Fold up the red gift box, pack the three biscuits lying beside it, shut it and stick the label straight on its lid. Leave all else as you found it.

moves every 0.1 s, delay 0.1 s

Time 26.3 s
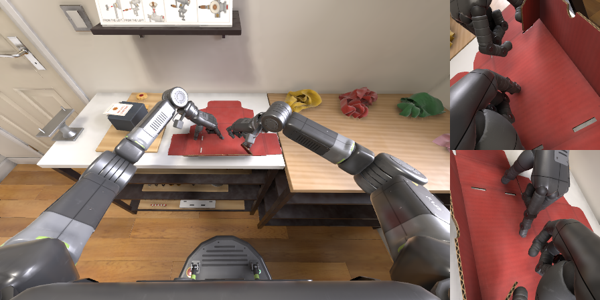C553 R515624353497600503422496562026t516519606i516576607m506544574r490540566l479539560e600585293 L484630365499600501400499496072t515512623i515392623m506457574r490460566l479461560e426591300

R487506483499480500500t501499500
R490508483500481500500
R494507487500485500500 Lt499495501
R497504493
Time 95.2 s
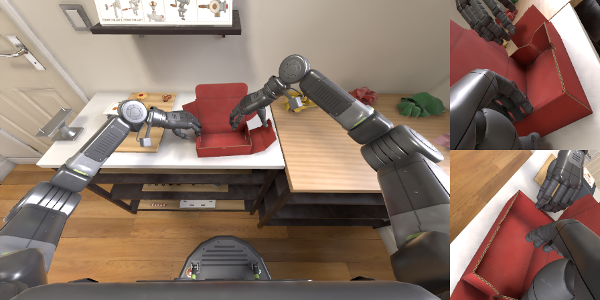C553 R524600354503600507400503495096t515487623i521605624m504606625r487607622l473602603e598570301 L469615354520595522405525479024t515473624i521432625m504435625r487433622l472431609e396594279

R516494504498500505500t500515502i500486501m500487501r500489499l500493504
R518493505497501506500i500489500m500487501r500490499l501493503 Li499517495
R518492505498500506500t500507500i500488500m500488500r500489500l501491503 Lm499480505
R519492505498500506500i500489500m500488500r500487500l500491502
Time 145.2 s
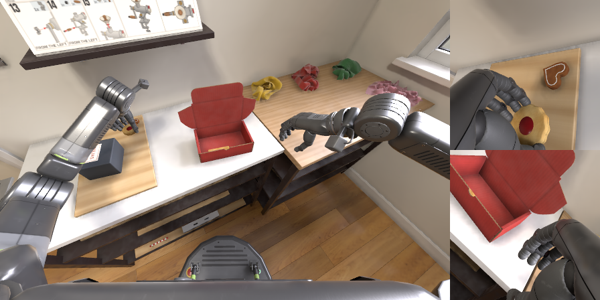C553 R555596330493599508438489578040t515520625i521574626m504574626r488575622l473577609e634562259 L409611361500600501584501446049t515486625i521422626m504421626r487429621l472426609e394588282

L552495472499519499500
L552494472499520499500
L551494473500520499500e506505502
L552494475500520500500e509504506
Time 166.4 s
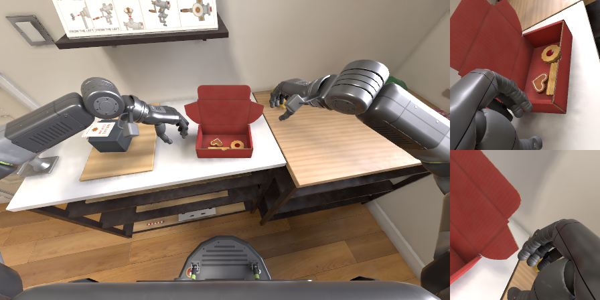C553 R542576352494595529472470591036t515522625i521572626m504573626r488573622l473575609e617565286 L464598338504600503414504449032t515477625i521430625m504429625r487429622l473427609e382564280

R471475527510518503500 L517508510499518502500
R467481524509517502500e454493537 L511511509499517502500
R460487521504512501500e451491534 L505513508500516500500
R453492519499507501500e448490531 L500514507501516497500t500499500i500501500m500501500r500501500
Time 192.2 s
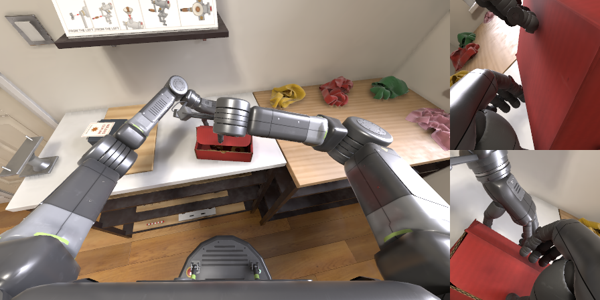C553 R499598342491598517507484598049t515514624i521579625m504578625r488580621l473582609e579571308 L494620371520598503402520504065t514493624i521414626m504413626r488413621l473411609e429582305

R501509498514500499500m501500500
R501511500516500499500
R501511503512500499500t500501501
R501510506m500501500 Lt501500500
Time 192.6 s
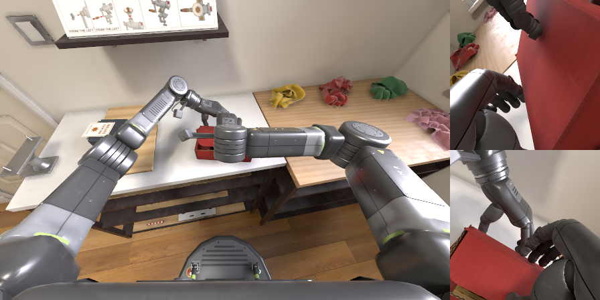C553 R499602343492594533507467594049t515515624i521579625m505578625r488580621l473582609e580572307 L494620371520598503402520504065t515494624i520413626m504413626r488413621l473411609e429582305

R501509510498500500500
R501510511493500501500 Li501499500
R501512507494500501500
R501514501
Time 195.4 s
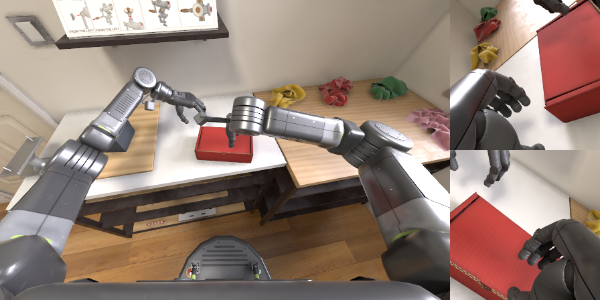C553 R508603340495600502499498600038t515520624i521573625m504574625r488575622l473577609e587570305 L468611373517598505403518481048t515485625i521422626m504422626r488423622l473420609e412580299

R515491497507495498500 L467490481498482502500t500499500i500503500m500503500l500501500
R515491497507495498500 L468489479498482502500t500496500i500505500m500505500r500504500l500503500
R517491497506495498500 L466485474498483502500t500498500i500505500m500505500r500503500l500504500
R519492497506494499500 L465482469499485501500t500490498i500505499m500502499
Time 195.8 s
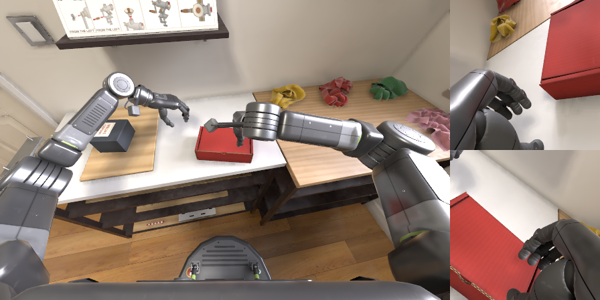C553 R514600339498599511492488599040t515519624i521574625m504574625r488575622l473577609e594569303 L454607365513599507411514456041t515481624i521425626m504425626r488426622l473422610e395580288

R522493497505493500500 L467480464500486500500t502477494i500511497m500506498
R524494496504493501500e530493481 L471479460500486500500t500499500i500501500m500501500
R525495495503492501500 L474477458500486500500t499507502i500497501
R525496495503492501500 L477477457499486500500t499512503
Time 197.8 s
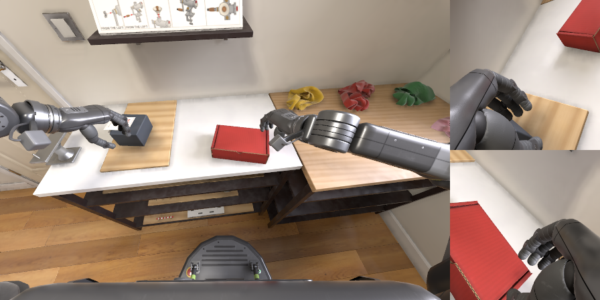C553 R537595336491597524467474591040t515519624i521574625m504574625r488575622l473577609e624563277 L424585324507599511444514419035t515478624i521428625m504428625r488427622l473425610e363548235

B490557567
B490559570
B489560572
B489558570
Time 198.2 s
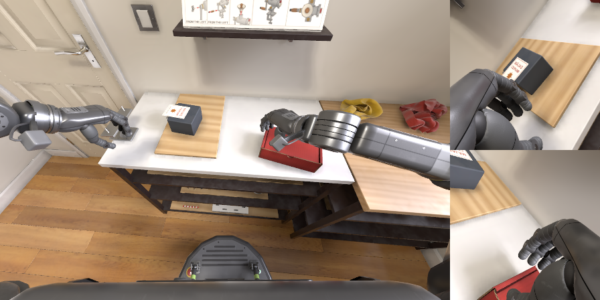C553 R538595336491597524467474591040t515519624i521574625m504574625r488575622l473577609e630563273 L425585324508599511444514419035t515478624i521428625m504428625r488427622l473425610e368548239

B490555565
B492550558
B494541548
B495531538
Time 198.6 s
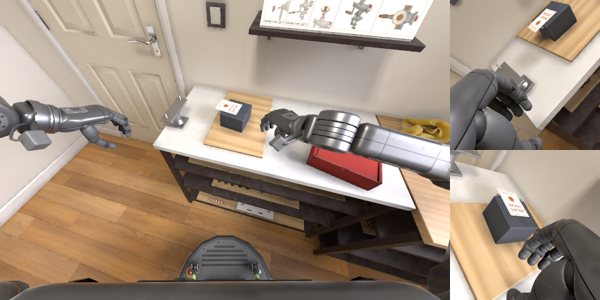C553 R538595337491597524467474591040t515519624i521574625m504574625r488575622l473577609e630563275 L425585325508599512444514419035t515478624i521428625m504428625r488427622l473425610e368548238

B497520525
B499509511
hold
hold
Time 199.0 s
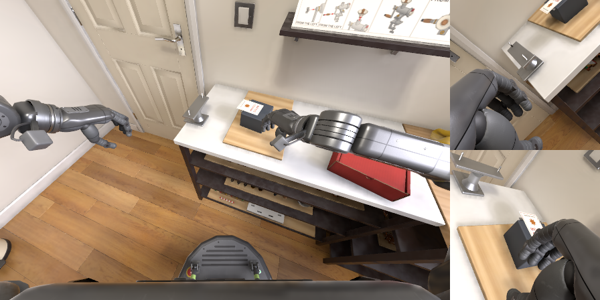C553 R539595337491597524467474591040t515519624i521574625m504574625r488575622l473577609e627563277 L426585325508599512444514419035t515478624i521428625m504428625r488427622l473425610e365548236

R499501505503507500500t500504500i500495500m500495500r500495500l500496500 B500500501
R495501509507514499500
R493502511508517499500t500504500l500496500
R495502511508517499500t500504500i500498500m500499500l500497500
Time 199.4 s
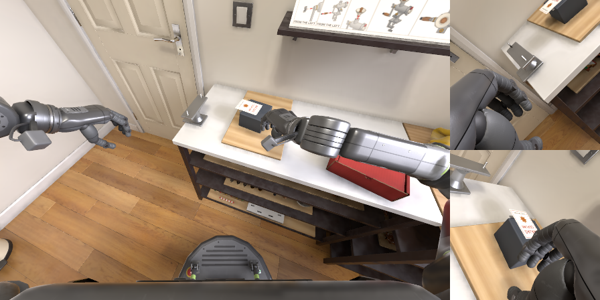C553 R537595339495595531478469592032t515523624i521570625m504570625r488570622l473574609e622565280 L425585325508599512444514419035t515478624i521428625m504428625r488427622l473425610e364548235

R497503512508518499500t501514497i500493498m500497499
R498502512509518499500t499500500i500499500m500499500
R497502512509518499500t500497501i500502500m500501500
R496502512509517499500i500504501m500501501e471511521
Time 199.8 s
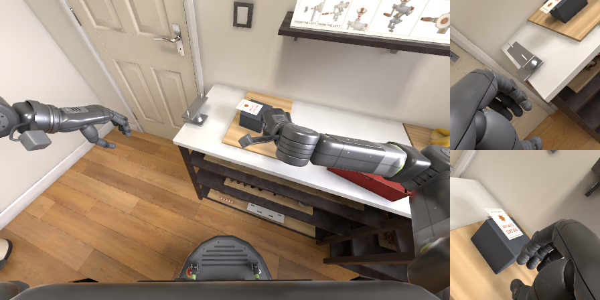C553 R536596345505591542501458591023t515529623i521566625m504568625r488570622l473572609e613572289 L425585325508599511444514419035t515478624i521428625m504428625r488427622l473425610e364548235

R496502512508517499500t500497501
R496502512508517499500
R496503511508518499500
R494502511509516499500e467515512
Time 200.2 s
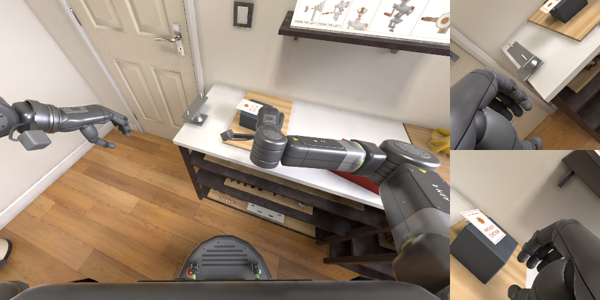C553 R535597350517585549522448582030t515524625i521569625m504569626r488570622l473572609e601577297 L425585324508599511444514419035t515478624i521428625m504428625r488427622l473425610e364548235

R491501510508513500500e463545496
R494502509506512499500e462559485
R497506510505512499500e466545487
R484506518507507498500e463527494
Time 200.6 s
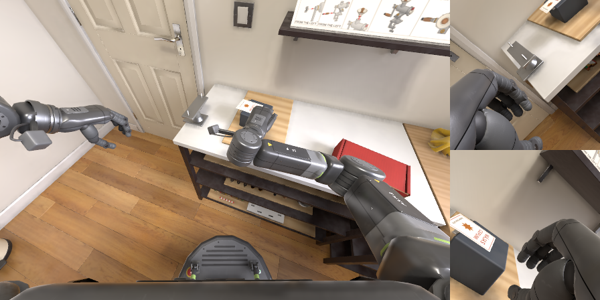C553 R532598355530579553538439570030t515524625i521569625m504569626r488570622l473572609e583595295 L425585324508599511444514419035t515478624i521428625m504428625r488427622l473425610e364548235

R468509526507502497500e455523496
R458513528507500496500e449518497
R456513527507500496500
R459514529507499496500
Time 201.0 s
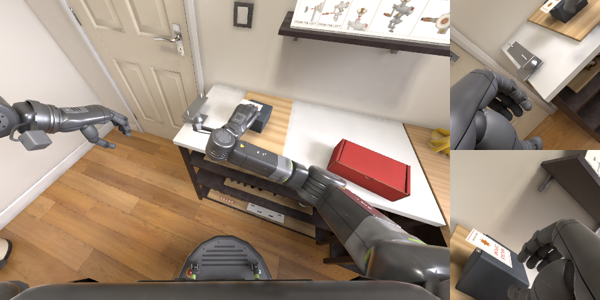C553 R517603366535572559537431562030t515524625i521569625m504569626r488570622l473572609e564602295 L425585325508599512444514419035t515478624i521428625m504428625r488427622l473425610e365548235

R468515535507499496500
R485516543505499498500e474488509
R501514545e486484512
R507508531
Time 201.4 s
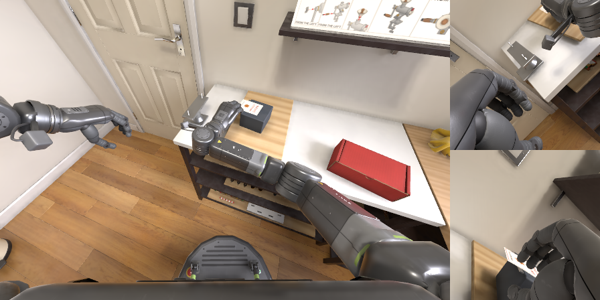C553 R509609381538567564534426558030t515524625i521569625m504569626r488570622l473572609e553600297 L425585325508599512444514419035t515478624i521428625m504428625r488427622l473425610e365548235

hold
R501499501
hold
hold
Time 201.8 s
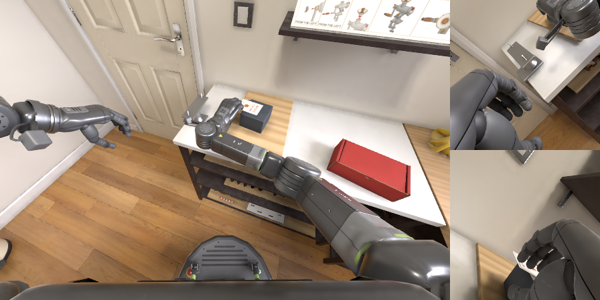C553 R510610386537567564534426558030t515524625i521569625m504569626r488570622l473572609e552597299 L425585324508599512444514419035t515478624i521428625m504428625r488427622l473425610e365548235

hold
hold
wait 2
R510498506500499500500
R517498512500497500500
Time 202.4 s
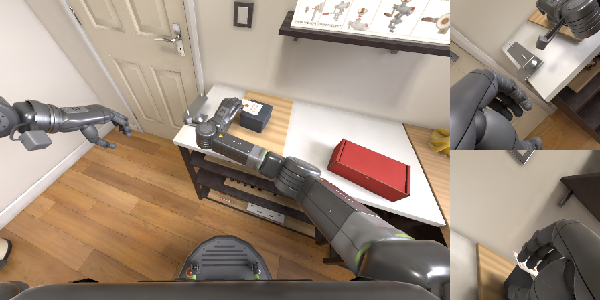C553 R510610386537567564534426558030t515524625i521569625m504569626r488570622l473572609e552597299 L425585324508599511444514419035t515478624i521428625m504428625r488427622l473425610e365548235

R519498514
R515499512
R509500509
R505500505
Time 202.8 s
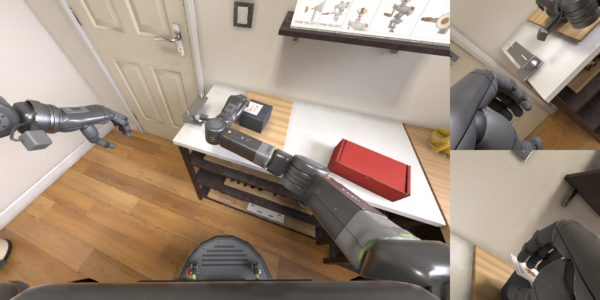C553 R516610392535567565532426559030t515524625i521569625m504569626r488570622l473572609e557596300 L425585324508599511444514419035t515478624i521428625m504428625r488427622l473425610e364548235

R502500501
hold
hold
Rt500504500i500498500m500496500r500497500l500498500
Rt500506500i500496500m500494500r500495500l500495500
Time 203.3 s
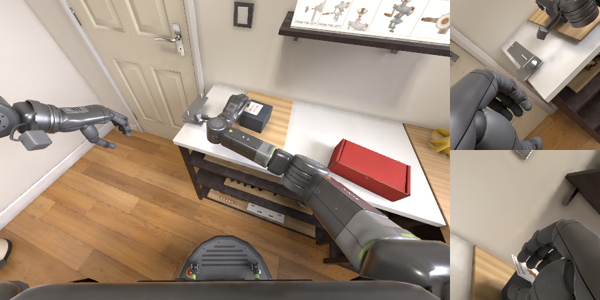C553 R517611393535567565532426559030t515524625i521569625m504569626r488570622l473572609e557596300 L425585324508599511444514419035t515478624i521428625m504428625r488427622l473425610e365548235

Rt500506500i500495500m500494500r500495500
Rt500505500i500495500m500494500r500495500l500495500
Rt500505500i500495500m500494500r500495500l500495500
Rt500505500i500495500m500494500r500495500l500495500
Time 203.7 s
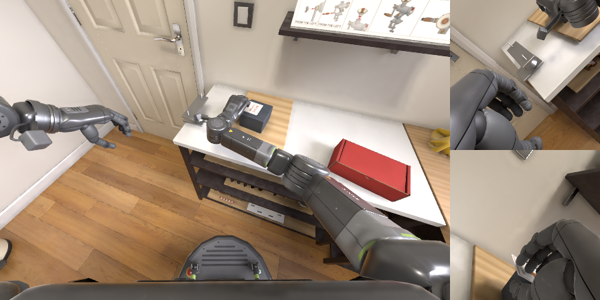C553 R517611393535567565532426559016t515531625i521563625m504561626r488563622l473566609e557596300 L425585324508599511444514419035t515478624i521428625m504428625r488427622l473425610e365548235

Rt500505500i500495500m500499499r500495500l500495500
Rt500505500i500495500r500495500l500495500
Rt500505500i500495500r500495500l500495500
Rt500505500i500499500r500495500l500495500
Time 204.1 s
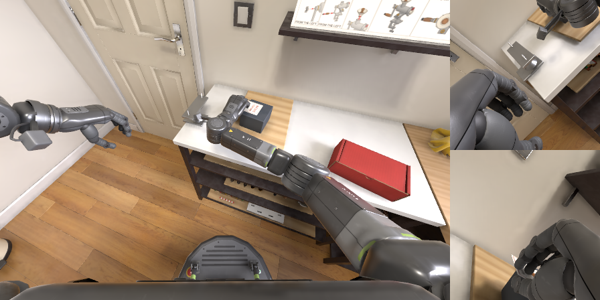C553 R517611393535567565532426559007t515537625i521558626m504560625r488557622l473559609e557596300 L425585324508599511444514419035t515478624i521428625m504428625r488427622l473425610e365548235

Rt500506499r500499500l500495500
Rt500505498i500495499m500499500r500498499l500498500
R502499501t500507497i500493498m500498499r500497499
R501495501
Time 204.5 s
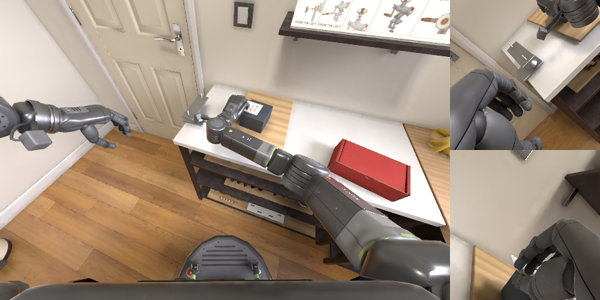C553 R517610393535567565532426559003t515540624i521558626m504559625r487556622l473554610e557596300 L425585325508599512444514419035t515478624i521428625m504428625r488427622l473425610e365548235

R499491501i499493497m500498499l499499500
R496486501t500505499i499493498r501496499
R493481500t501506498m500498500
R490473496t503509497r500498499e495489507
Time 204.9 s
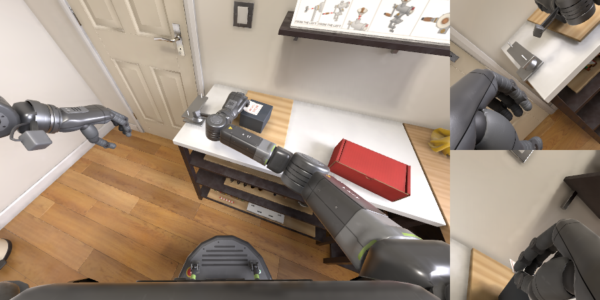C553 R515606393535567565532426559000t514542624i521554625m504557624r488553622l472554610e556594301 L425585324508599511444514419035t515478624i521428625m504428625r488427622l473425610e364548235

R491466492t503510497i500494498e497487508
R493462485t503511496i500493497
R496464481t502511496i500492497m500499500
R499477486t502512495i499491496m500498499l500499500
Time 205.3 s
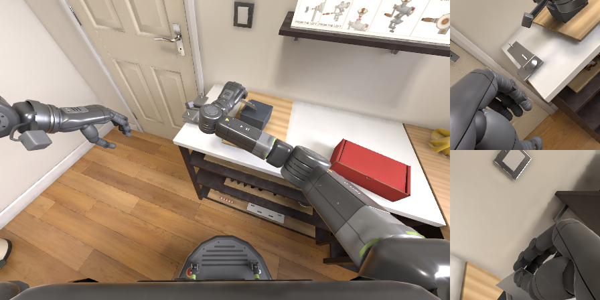C553 R512593389535567565532426559000t515543623i521554625m504556624r487553621l472554609e556590303 L425585324508599511444514419035t515478624i521428625m504428625r488427622l473425610e365548235

R501491494t502513495i499490496r501498499
hold
hold
hold
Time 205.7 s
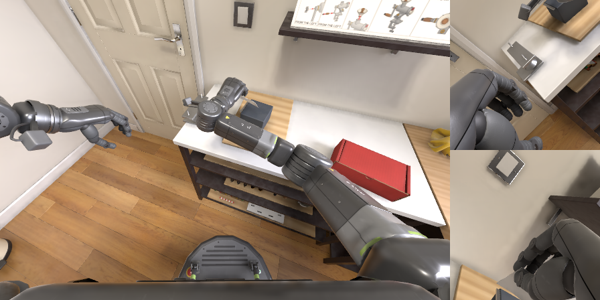C553 R512590387535567565532426559000t515543623i521554625m504555624r488553621l472553609e557590304 L425585324508599511444514419035t515478624i521428625m504428625r488427622l473425610e365548235

B501499496
B503496487
B506491474
B508485461
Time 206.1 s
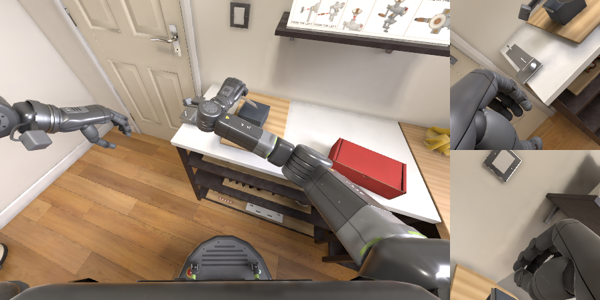C553 R512589387536567565532426559000t515543623i521554625m504555624r488553621l472553609e556590304 L425585325508599512444514419035t515478624i521428625m504428625r488427622l473425610e365548234

B511480449
B513476439
B515474432
R500499499 B515472427
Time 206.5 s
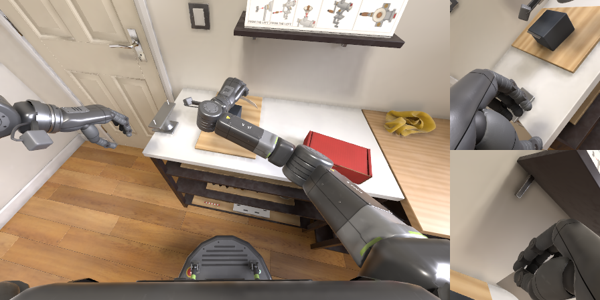C553 R513590387535567565532426559000t515543623i521554625m504555624r488553621l472553609e557590304 L426585324508599512443514419035t515478624i521428625m504428625r488427622l473425610e365548236

B515471425
B515472426
B515473428
B514475433
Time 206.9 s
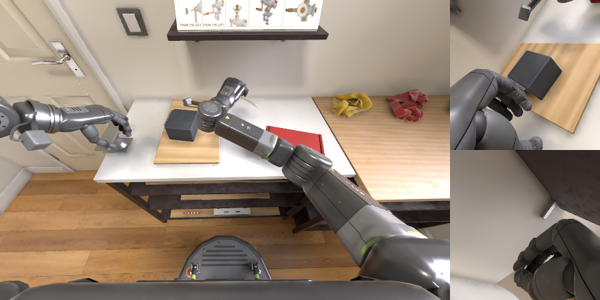C553 R512590387535567565532426559000t515543623i521554625m504555624r488553621l472553609e557590303 L425585324508599511444514419035t515478624i521428625m504428625r488427622l473425610e365548235

B512478442
B510482453
Rt503512495m500498499 B508486464
B505492477
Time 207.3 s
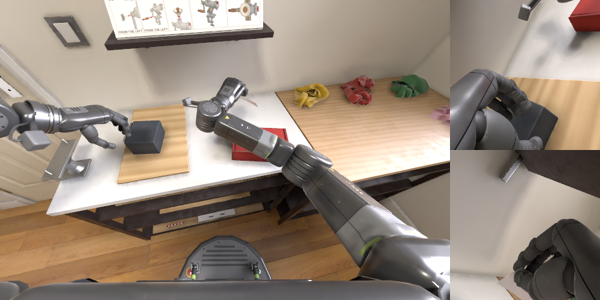C553 R512590386535567565532426559000t515543623i521554625m504555624r488553621l472553609e556590303 L425585324508599511444514419035t515478624i521428625m504428625r488427622l473425610e364548234

hold
hold
hold
hold
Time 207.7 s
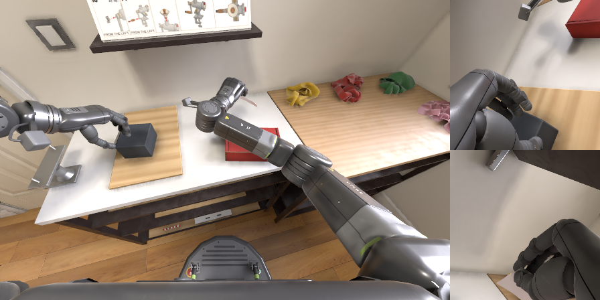C553 R512589387535567565532426559000t515543623i521554625m504555624r488553621l472553609e557590304 L425585324508599512444514419035t515478624i521428625m504428625r488427622l473425610e365548235

hold
hold
hold
hold
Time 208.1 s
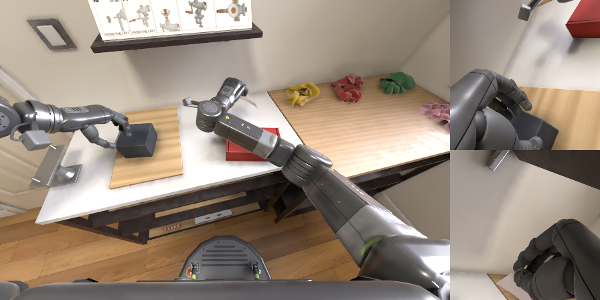C553 R512590387535567565532426559000t515543623i521554625m504555624r488553621l472553609e556590304 L425585324508599511444514419035t515478624i521428625m504428625r488427622l473425610e364548235

hold
R505499492500492500500 L509500503
R509499485500484500500 L518501506499500501500
R513500481500481500500 L524501508
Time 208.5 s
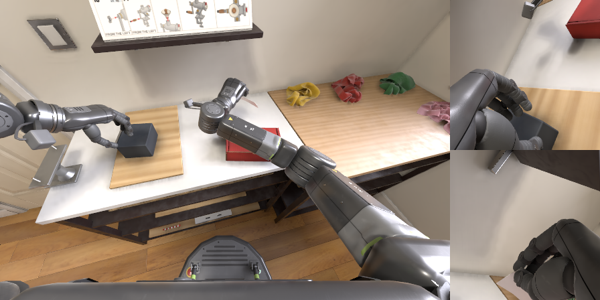C553 R513590384528567568526426562000t515543623i521554625m504555623r488553621l472553609e565592302 L428586326508599511444513419035t515478624i521428625m504428625r488427622l473425610e365553240

R513498481500480500500 L524501508499500501500
R511497480500480500500e548501487 L522502507
R511496480500480500500e547497486 L521502507499499501500
R511496479501481500500e546495484 L520502507
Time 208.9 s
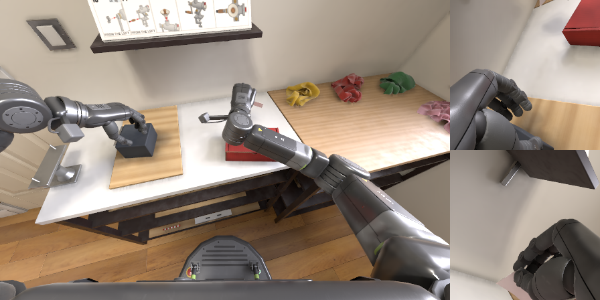C553 R516589377511567573509426566000t515543623i521554625m504555623r488553621l472553609e579594298 L436587329507599510444512418035t515478624i521428625m504428625r488427622l473425610e367561248

R512496479501481500500t503511496m501498499 L521502508499500501500
R512496479500480500500 L522502507499500501500
R513496480500480500500 L522502507499500501500
R513495479500480501500 L521502507
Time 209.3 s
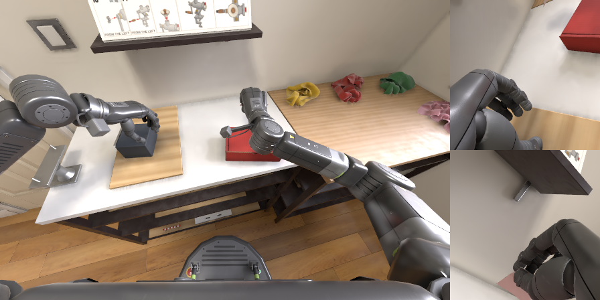C553 R520588369490567574490425566000t516543623i521554625m505554623r488553621l472553609e598591291 L444588332506600508444510418035t515478624i521428625m504428625r488427622l473425610e371568259

R512495479500481501500 L521502508499500501500
R512495479500480500500 L521502508
R511496481500480500500 L521502508499499501500
R512496482500480500500 L521502507
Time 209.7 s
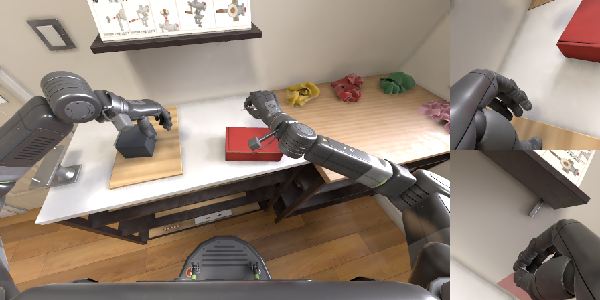C553 R524586361470566569472425560000t516543623i521554625m505554623r488553621l472553609e614584280 L452589336505600506444508418035t515478624i521428625m504428625r488427622l473425610e377573269

R511496482500480500500 L522502507499500501500
R510497482500480500500 L521502507
R509498483500480500500 L520502508499500501500
R509499484500480500500 L520502508
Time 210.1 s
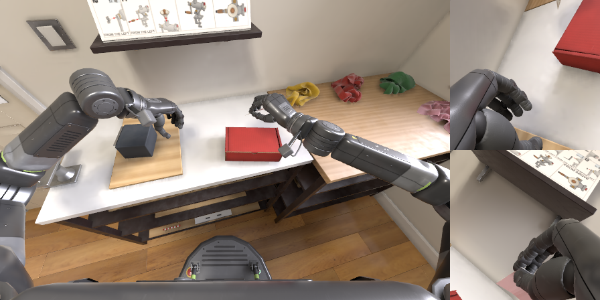C553 R527586353453567558456425550000t516543623i521554625m505554623r488553621l472553609e625575271 L461591339503600505444506417035t515478624i521428625m504428625r488427622l473425610e384576278

R509499485500480500500 L521502508
R508500486500480500500 L521502507499499501500
R507501487500480500500e504479500 L520502507
R506503488500480500500e501487503 L520502507
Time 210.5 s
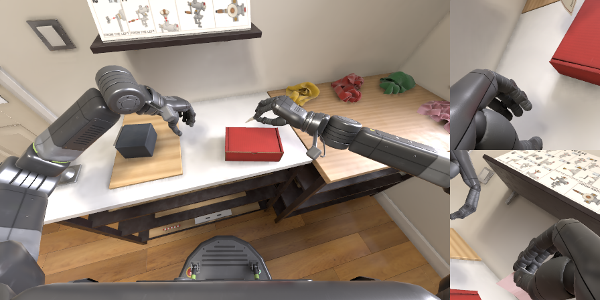C553 R530586347438566542444425536000t516543623i521554625m505554623r488553621l472553609e630563268 L470592342502600503445504417035t515478624i521428625m504428625r488427622l473425610e391578286

R506505489500480500500r500497499e498491507 L520502508499500500500
R505505491500480500500e496493510 L519502508499500501500
R503507492500480500500e492498515 L520502507
R502509494500480499500e490502517 L520502507499500501500
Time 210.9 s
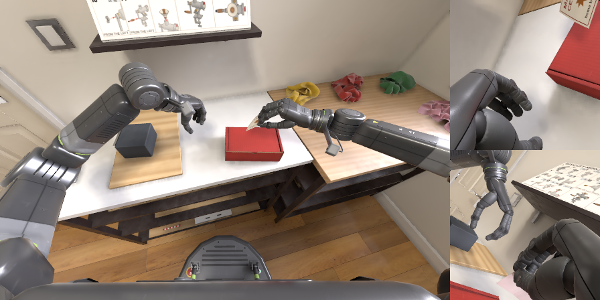C553 R532588342429566524436425519000t516543623i521554625m505554623r488552621l472553609e630559270 L478593346501600502445502417035t515478624i521428625m504428625r488427622l473425610e399579292

R501512495500481499500e487505520 L520502507
R501520497500484500500e487509518 L520502507
R500527498500488500500e487512517 L519502507500500500500
R500520499 L511500504
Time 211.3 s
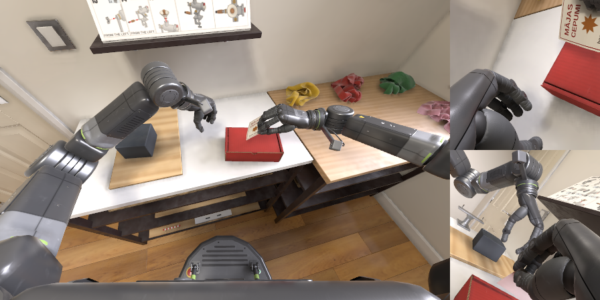C553 R533596340426567505433426502000t516543623i521554625m505554623r488552621l472553609e625561277 L486595349500600501445500417035t515478624i521428625m504428625r488427622l473425610e407579298

hold
L499498498
L499499498
hold
